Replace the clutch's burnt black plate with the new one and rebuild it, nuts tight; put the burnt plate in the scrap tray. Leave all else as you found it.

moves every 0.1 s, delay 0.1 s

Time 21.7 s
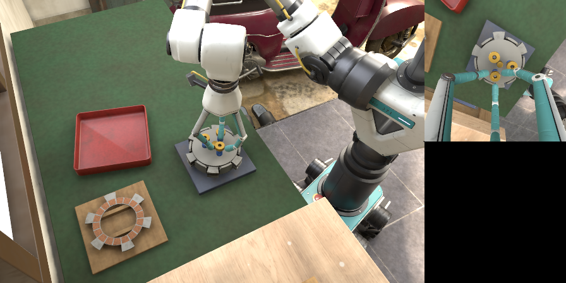C555 R508671368500600500598500518031t500478699i519511700m481511699e516585456

R501501500500576501500t500501500i499500500m501500500
R501503500500575500500
R501504500500575500500t500499501e513485494
R501505500500576500500e504495497
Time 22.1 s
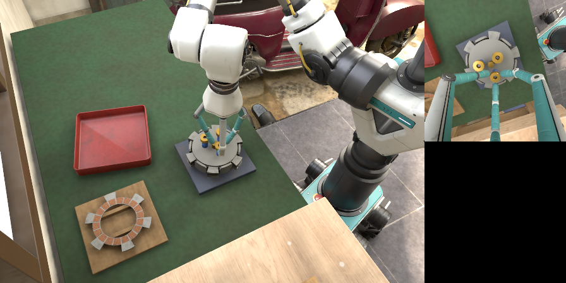C555 R508672369500600500575500434028t500479699i518510700m483510699e523577454

R501504500499572500500e503497497
R501503500500551500500e504496497
R502500500500528500500t500503500i497498500m502499500
Rt500505500i495497500m504497500
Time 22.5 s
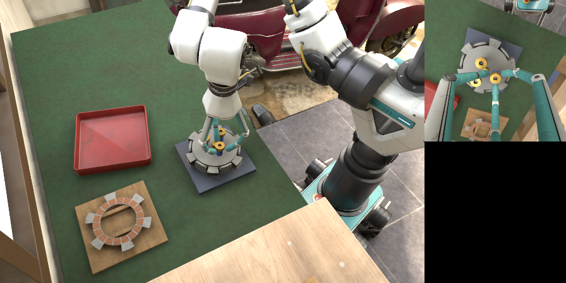C555 R508673369500600500519500402028t500480700i517510700m483510699e525575453

R501499500500504500500t500505500
Rt500505500i495497500m504497500
Rt500504499i495497498m504498499
Rt500510496i486492494m513492495
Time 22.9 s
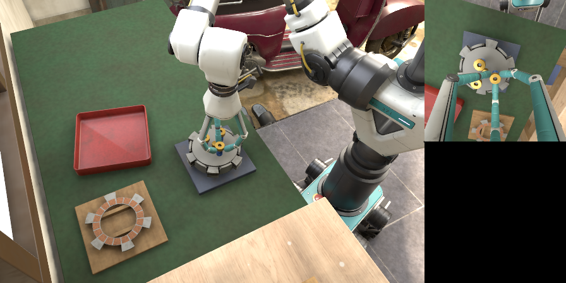C555 R508673369500600500515500401019t500484700i514508700m486509700e525574453

Rt500517493i478487489m522487490
Rt500519493i475486489m524486489
Rt500518493
R501498500500487501500
R501498499500464501500
R501498499500443500500
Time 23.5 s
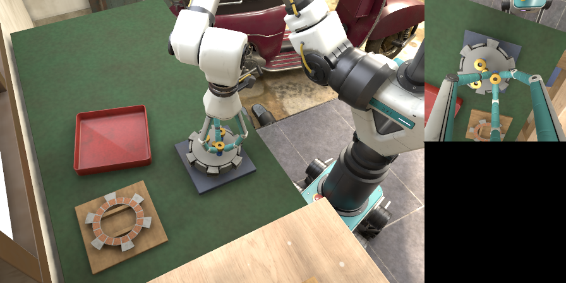C555 R508674369500600500530500405017t500485698i512509699m486508699e524576453

R501498499500432500500e472531510
R501498499500429500500
R501498499500428500500
R501498499500428500500i477484489
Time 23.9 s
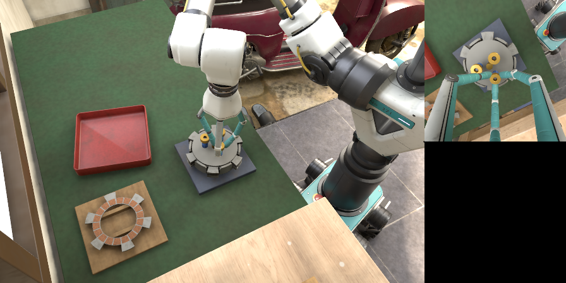C555 R508674369500600500590500457017t500485698i512509699m486508699e515585456

R501498499500428500500
R502498499500428500500
R502498499500428500500e483523503
R502498500500428500500
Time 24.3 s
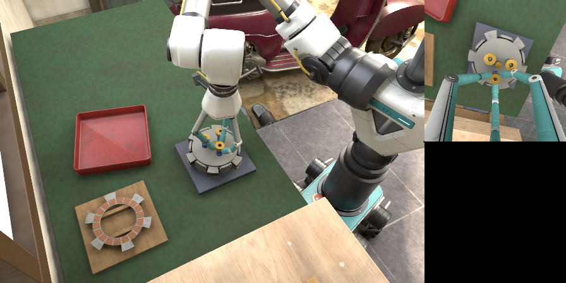C555 R507674369500600500592500540017t500485698i513508699m487508699e510592457

R502498500500428500500
R502498500500427500500
R502498500500427500500t500517494m524488489e488520502
R502498500500427500500
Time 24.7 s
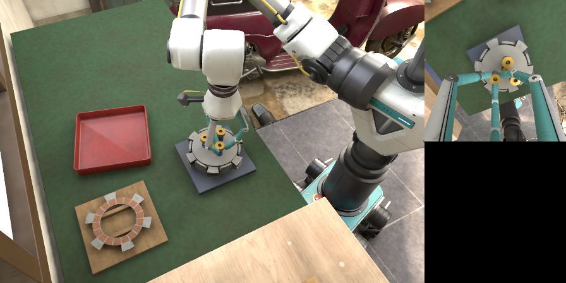C555 R507673368500600500529500596017t500485698i513508699m487508699e506598457

R502498500500428500500
R502498500500428500500
R502498500500428500500
R502498500500428500500e491517501
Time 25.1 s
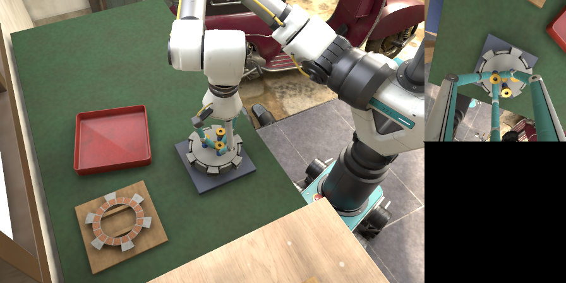C555 R508673368500600500447499585017t500485698i513508699m487508699e503602457

R502498500500427500500
R501498500500427500500
R501498500500428500500
R501498500500428500500
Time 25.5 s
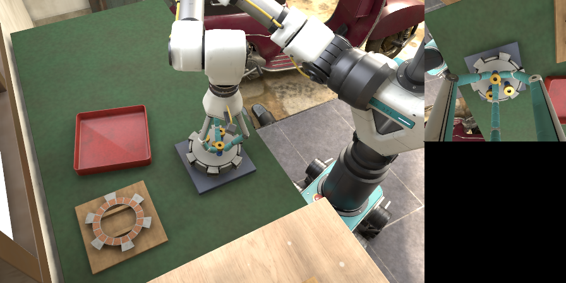C555 R508673368499600500401499515017t500485698i513508699m487508699e501606457

R501498500500428500500e494513499
R501498500500427500500
R501498500500427500500
R501498500500440500500t500509497i488493495m512494495
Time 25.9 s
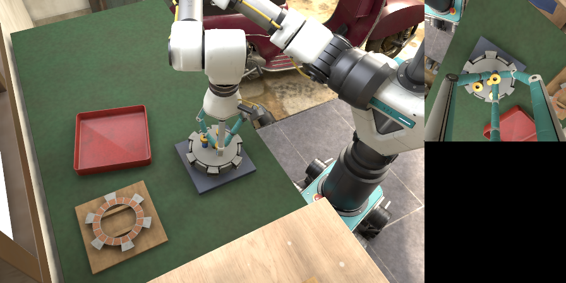C555 R508673368500600500417500444017t500485699i513507699m487508699e500609457

R501498500501462500500t500501500i499500500m500500501
R501496500501495500500t500499500i501501500m499501500
R502494500500531500500t500499500m499501500e501500501
R502492500500557500500e503496502
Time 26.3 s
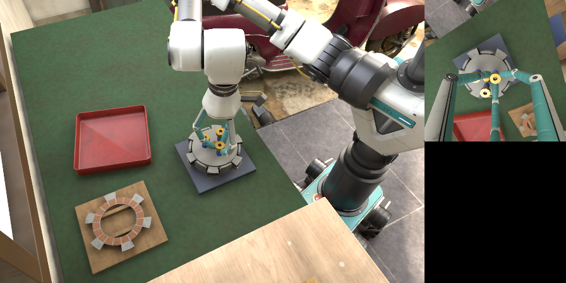C555 R508673368500600500437500422022t500483699i515509700m485509699e499609456

R502491500500571500500t500500499i500500499m499500500e504494502
R501492500500574500500t500496500i503502500m497501500e505492502
R502495500500575500500t500496500i503502500e506491503
R501497500500576500500i504502500e505493503
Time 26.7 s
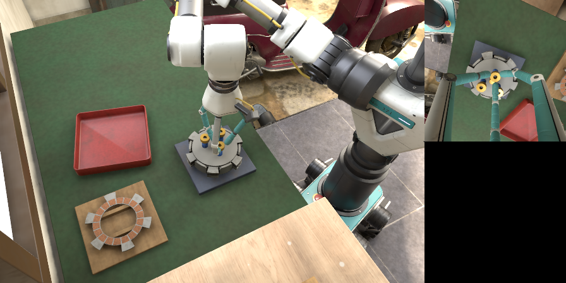C555 R508670369500600500400500496027t500480699i517510699m483510699e501606457

R502498500500576500500m498501500
R501498500500576501500t500499501
R501499500500575501500e506491503
R502499500500575500500
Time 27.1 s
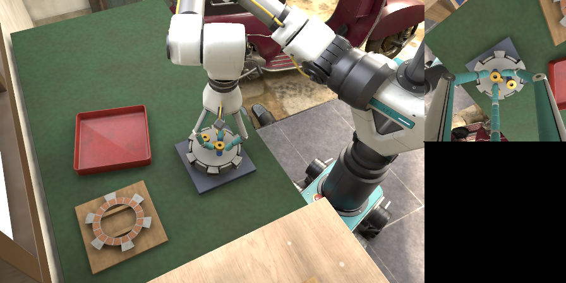C555 R507670369500600500435500576031t500478699i519511699m481511699e503602457

R502499500500575500500
R502499500500576500500e507490502
R502498500500576501500
R501499500500576500500
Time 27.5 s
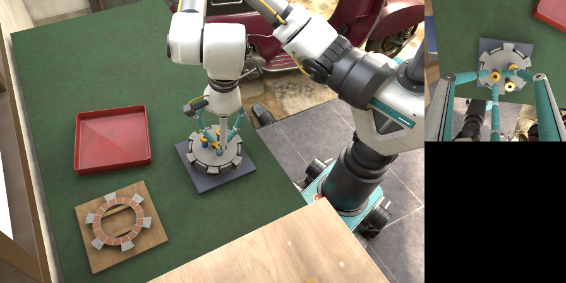C555 R508670369500600500518500598032t500478700i519511699m481511699e506598458

R501498500500576500500e509488501
R501499500500576500500
R502499500500575500500
R502499499500575500500
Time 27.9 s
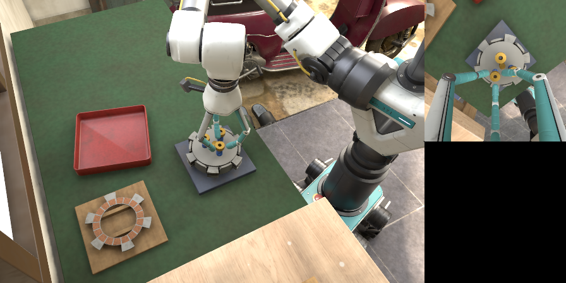C555 R508670369500600500583500556032t500478700i519511699m481511699e509594458

R502498500500575500500e515481498
R501499500500576500500t500503499i498499499m502499499
R501500500500576500500t500509497i490494497m510494497e516480496
R501502500500576500500t500503499i497498499m503498499
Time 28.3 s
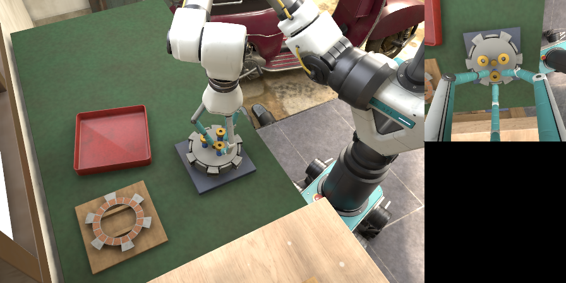C555 R508671369500600500592500460025t500482698i517510698m484510698e517584457

R502504500500575500500t500508498i490494497m510494497
R501505500500575500500t500495502i505503502m495503502
R501505500500575500500t500495502m494503503e524474487
R501505500500563500500t500494502i506505503m492503503e520479487
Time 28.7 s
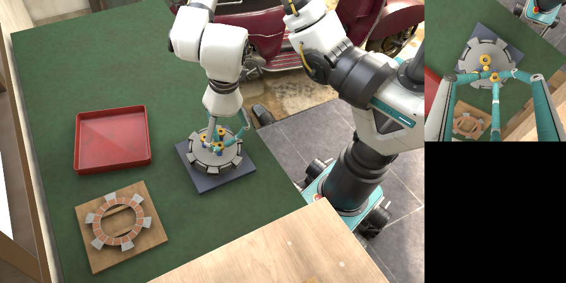C555 R508672368500600500526500404025t500481699i516509699m484510699e525574453

R501503500500539500500i503502501m497501501e512488492
R501499500500518500500t500505500i497498501m504497500
R501499500500506500500i495497500
Rt500506500m505497500
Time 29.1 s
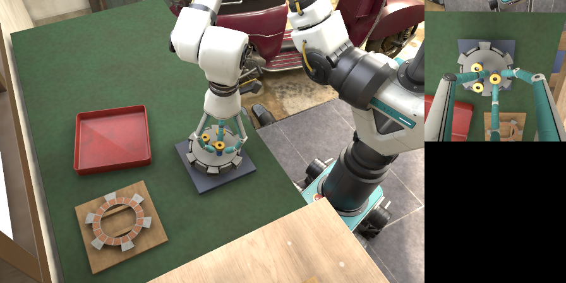C555 R508673369500600500491500400023t500482700i516509700m484509700e529571451

Rt500506500i495497500m505497500
Rt500502499i497498499m503499499
Rt500509496i489493495m511494495
Rt500516493i480488491m520488491
Rt500520492i475486488m525486488
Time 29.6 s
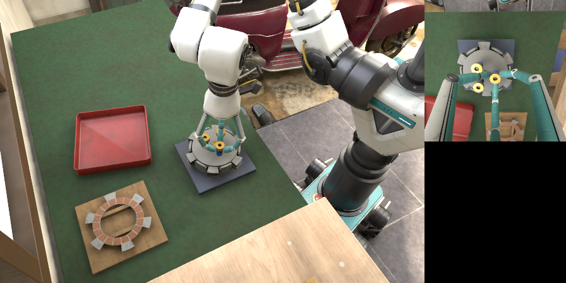C555 R508673369500600500491500400018t500485699i513508699m486508699e529570451

R502498500500496500500i476486489m524486489
R502498500500476500500
R502498500500452500500
R501498500500435500500e470531513
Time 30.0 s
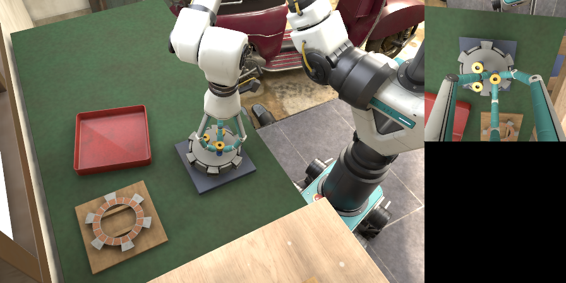C555 R508673369500600500515500401017t500485699i512508699m486507699e526573452

R501498500500428500500
R501498500500426500500
R502498500500425501500t500518494i477484490m525487489
R502498500500425501500e476529507
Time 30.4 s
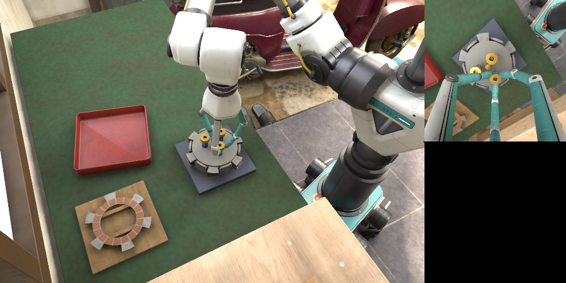C555 R508673369500600500585500447017t500485698i512508699m486507699e517583456

R502498500500425500500
R501498500500425500500
R501498500500425500500
R502498500500426500500e484524502
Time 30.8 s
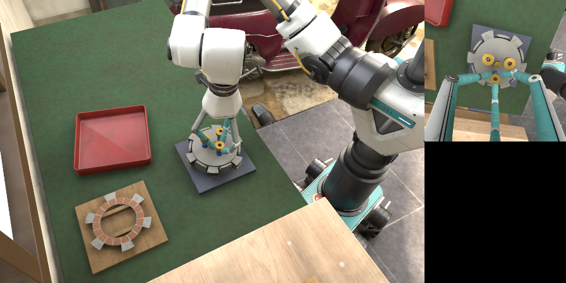C555 R508673369500600500594500533017t500485699i513508699m486507699e510592457

R502498500500426500500
R501498500500425500500
R501497500500425500500
R502498500500425500500
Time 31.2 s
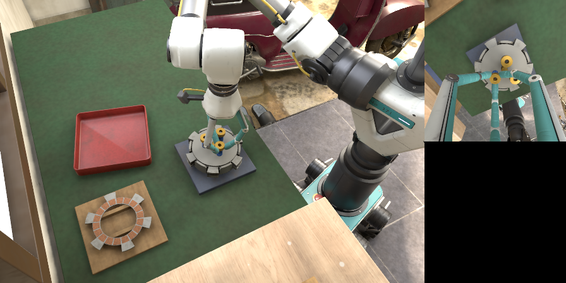C555 R507673369500600500534500594017t500485699i513508699m486507699e506598458

R502498500500425500500e489518500
R502498500500425500500
R501498500500425500500
R501498500500425500500
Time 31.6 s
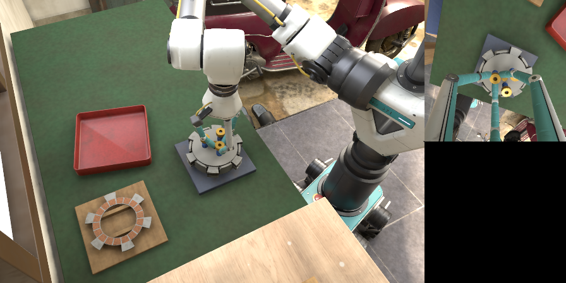C555 R508673368500600500448500586017t500485699i513507699m487507699e503602457

R501498500500425500500e492515501
R501498500500425500500
R502498500500425500500
R502498500500425500500i477485489m525488489
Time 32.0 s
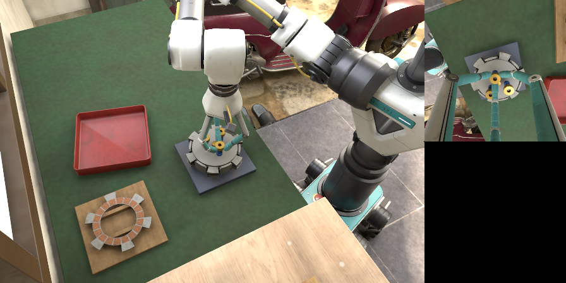C555 R508673368500600500401500514017t500485699i513507699m487507699e501606457

R502498500500425500500e494513500
R501498500500425500500
R501498500500429500500t500514495i482489492m519490492
R501498500500449500500t500505499i494496498m506497498
